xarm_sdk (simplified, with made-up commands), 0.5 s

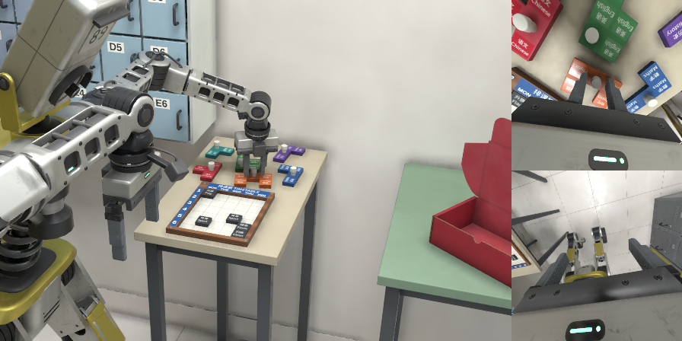R 303 -158 1110, 0 0 -100, 0 -100 0, 110. L 262 639 828, -9 15 -99, 86 50 0, 34. Base. Camera 747 -1018 1709, -25 86 -45, 96 29 2
right.set_servo_cartesian([302.8, -157.8, 1110.4, -180.0, 0.0, 0.0])
right.set_gripper_position(850)
left.set_servo_cartesian([261.8, 639.1, 828.4, -179.9, -9.9, 120.1])
left.set_gripper_position(262)
base.move(0.0, 0.0, 0.0)

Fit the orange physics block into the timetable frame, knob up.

left.set_servo_cartesian([261.7, 639.1, 837.4, -179.9, -9.9, 120.1])
left.set_gripper_position(0)
